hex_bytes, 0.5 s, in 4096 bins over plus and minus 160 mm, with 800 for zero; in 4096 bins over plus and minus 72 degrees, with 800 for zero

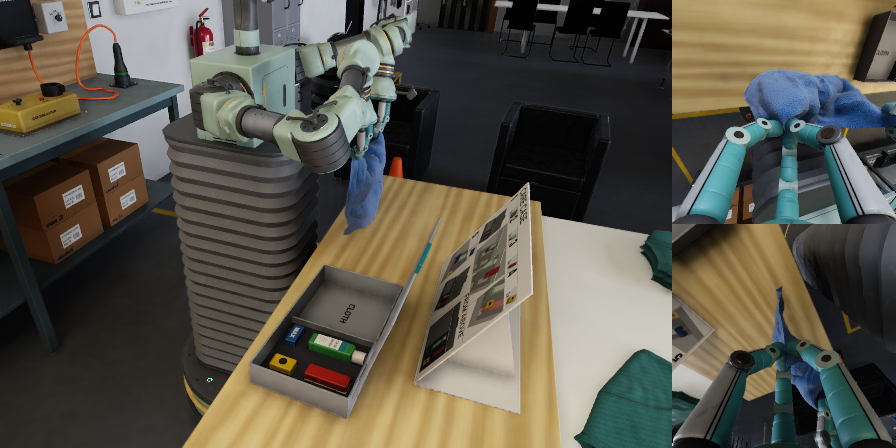R 72 462 1133, 6 98 16, -20 -15 97, 0, tips 0 -6 148, 8 6 149, -6 3 148. L 126 462 1295, -8 97 -25, 21 -22 -95, 0, tips 0 8 147, 4 -6 144, -8 4 145. Base. Camera 737, 2 51 86, 100 -4 0

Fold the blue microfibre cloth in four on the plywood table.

72972E90E800800800A65800800800800800800800800800939842906800800800B78800800800800800800800800800800800800
